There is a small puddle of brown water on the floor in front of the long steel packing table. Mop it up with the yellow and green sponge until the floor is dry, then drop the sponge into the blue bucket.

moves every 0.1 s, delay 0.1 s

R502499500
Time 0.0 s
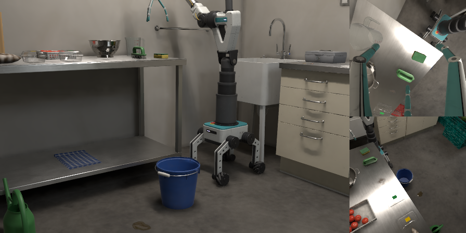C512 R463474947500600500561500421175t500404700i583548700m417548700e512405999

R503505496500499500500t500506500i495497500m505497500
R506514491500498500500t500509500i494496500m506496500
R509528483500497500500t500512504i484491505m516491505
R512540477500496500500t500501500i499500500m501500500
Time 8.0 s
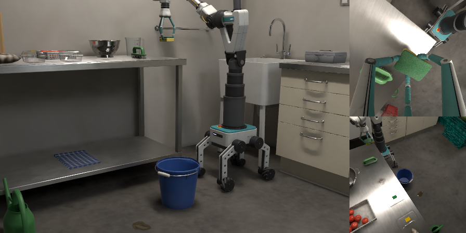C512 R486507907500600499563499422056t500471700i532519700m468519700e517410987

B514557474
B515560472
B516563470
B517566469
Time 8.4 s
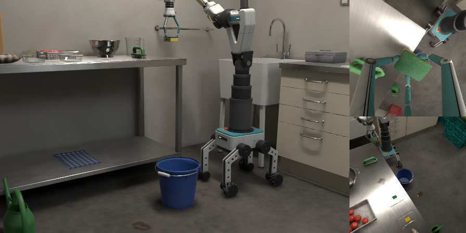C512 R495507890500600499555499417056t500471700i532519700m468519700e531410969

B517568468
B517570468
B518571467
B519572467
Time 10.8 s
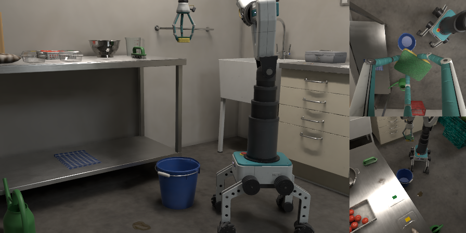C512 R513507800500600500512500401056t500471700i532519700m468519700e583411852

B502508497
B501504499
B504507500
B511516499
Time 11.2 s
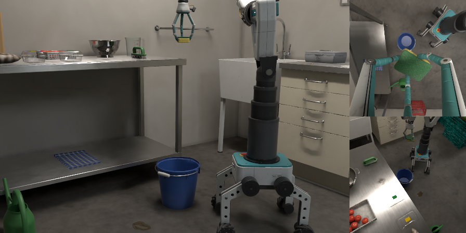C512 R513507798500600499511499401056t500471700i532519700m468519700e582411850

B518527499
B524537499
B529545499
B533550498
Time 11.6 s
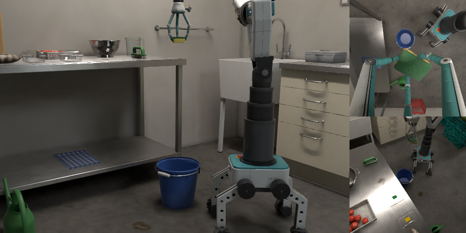C512 R503507784500600499511499401056t500471700i532519700m468519700e572410833

B536552498
B537553498
B536551499
B533549499
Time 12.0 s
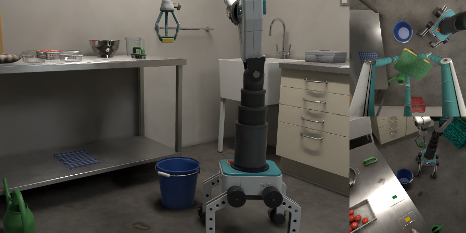C512 R487507761500600500510500401056t500471700i532519700m468519700e556411812

B530544499
B526538499
B520529499
B513520499
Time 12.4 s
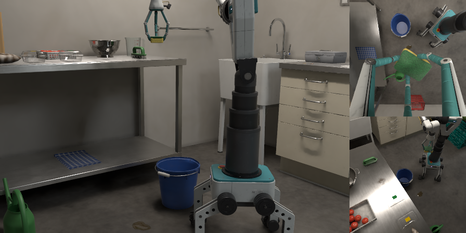C512 R474507744500600500510500400056t500471700i532519700m468519700e546411796

B507510500
hold
hold
hold
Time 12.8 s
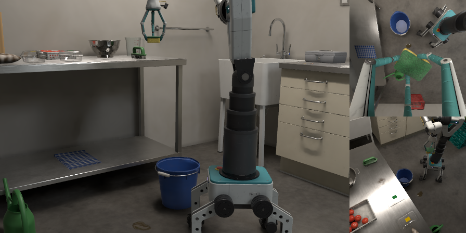C512 R473507743500600499510499401056t500471700i532519700m468519700e544412795

hold
hold
R501498496 B500500500
R501500497
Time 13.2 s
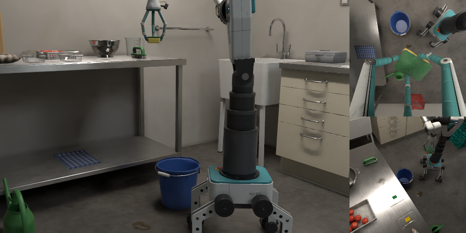C512 R473507743500600499510499401056t500471700i532519700m468519700e544411794

R501504499e501503499
R501510500e501505496
R500516499e501509495
R500521499e500515496
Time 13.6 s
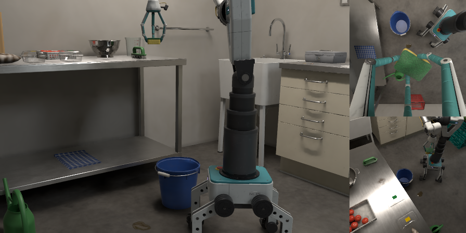C512 R473510743500600500510500401056t500471700i532519700m468519700e544412792

R500527499500500499500e498520497
R500531499e497524498
R500534499e496526499
R501533498e496527501
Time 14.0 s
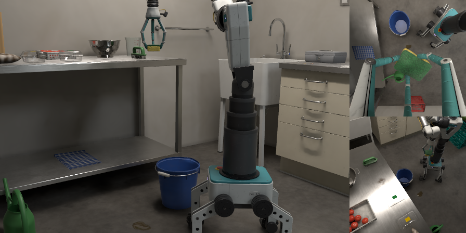C512 R473520743501600499510499401056t500471700i532519700m468519700e543418791

R501530499e497527502
R501528499e497527502
R501528499e497527503
R500527499e496527503
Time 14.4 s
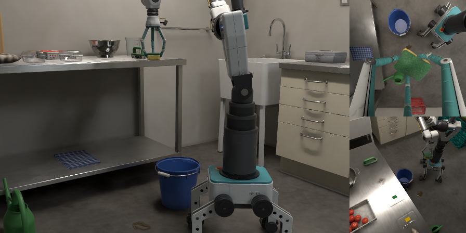C512 R473530743501600499510499401056t500471700i532519700m468519700e542426791

R501525499e497527503
R501524499500500499500e497527503
R501525499e497529504
R501527499e496530504
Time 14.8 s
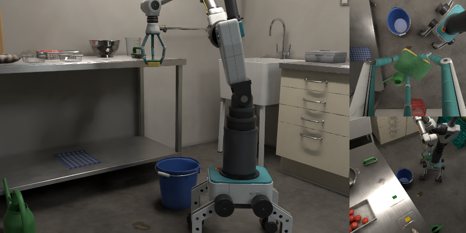C512 R473539743502600499510499401056t500471700i532519700m468519700e541435791

R501527499e497530505
R501527499e497530504
R501527499e497530505
R501526499e497530505
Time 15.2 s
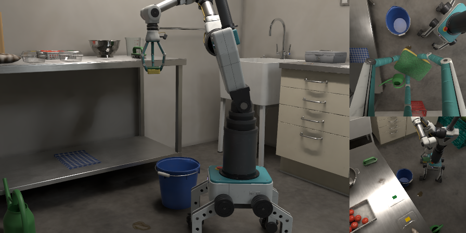C512 R473549743502600499510499401056t500471700i532519700m468519700e540444792

R501525499e497530505
R501525499e497530504
R501526499e497531504
R501526499e498532505
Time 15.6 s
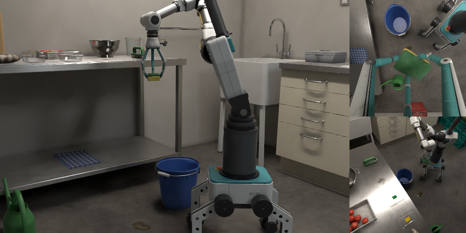C512 R473558743502600499510499401056t500471700i532519700m468519700e540453793

R501526499e498532505
R502526499e499532505
R502525499e499532504
R502524499e501532504
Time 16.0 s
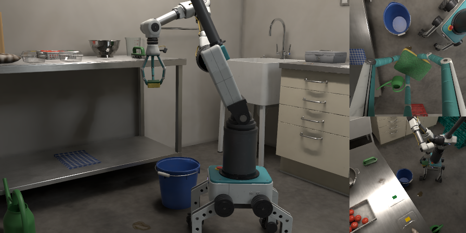C512 R473567743502600499510499401056t500471700i532519700m468519700e540463794

R502522499500500501500e503532503
R502518499e504529503
R502512499e504522501
R502506499
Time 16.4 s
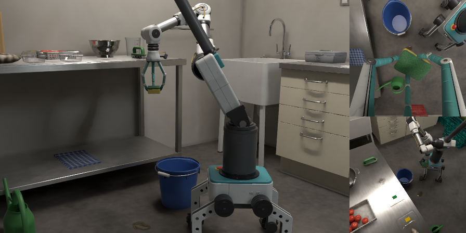C512 R473573743501600499510499401056t500471700i532519700m468519700e542472794

hold
hold
R501500499
R501500499500500501500
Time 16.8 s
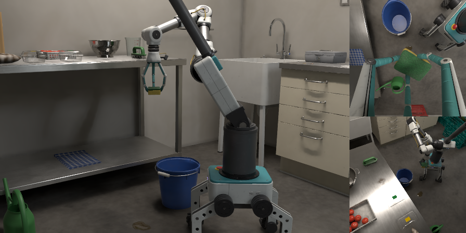C512 R474574743501600499510499401056t500471700i532519700m468519700e543473794

hold
R501499499
R501501500
R502512505e492515515
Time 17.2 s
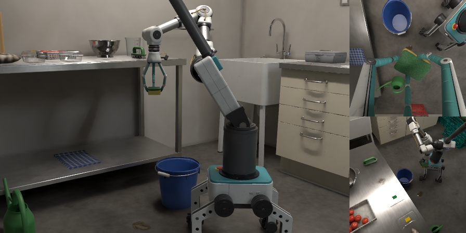C512 R474574743500600499510499401056t500471700i532519700m468519700e543474794

R505526511e490525523
R507543518e490531527
R509554523e491531524
R510560526e492530522
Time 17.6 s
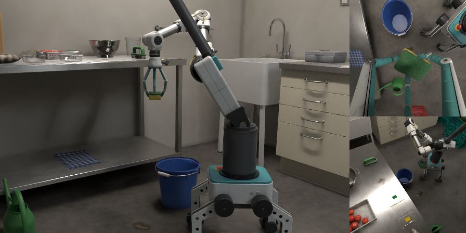C512 R475586748500600499510499401056t500471700i532519700m468519700e541482802

R511563527e492530521
R511564527e491529520
R511564527e489529518
R510564526e486529517
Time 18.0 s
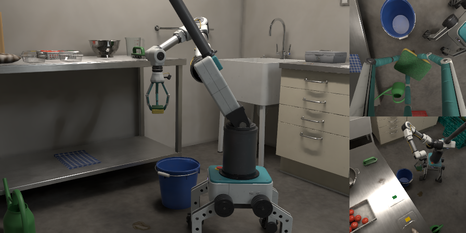C512 R478607758500600499510499401056t500471700i532519700m468519700e539491808

R509565524e482532517
R506567520e477540519
R503568516
R498569509
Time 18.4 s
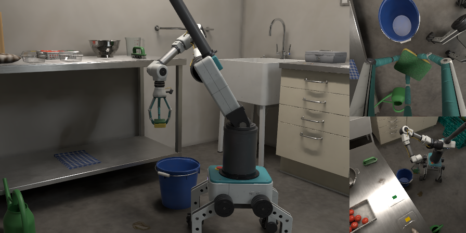C512 R481630765500600499510499401056t500471700i532519700m468519700e533503814

R494567503
R493555498
R493540496
R494528496
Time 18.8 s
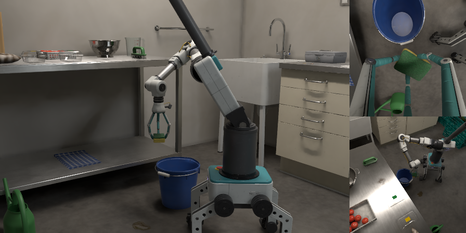C512 R478649765500600499510499401056t500471700i532519700m468519700e530528821

R494524496e536601504
R494524496e536601497
R490531491e528605487
R484542483e512605476
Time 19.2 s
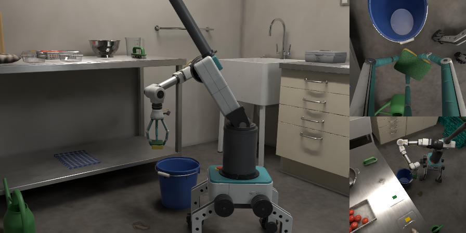C512 R476658764500600499510499400056t500471700i532519700m468519700e540558821

R478552474e499603467
R474556468e487591463
R472556466e479574462
R472556466e477563461
